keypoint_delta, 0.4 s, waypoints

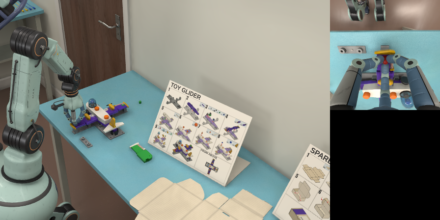R -404 1241 1672, 0 100 0, -13 0 99, 8, tips 0 -11 146, 11 6 146, -10 6 146. Base. Camera 1300, 0 57 82, 100 0 0

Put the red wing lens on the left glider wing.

R500501500501500496500500505t500498500i502501500m498501500
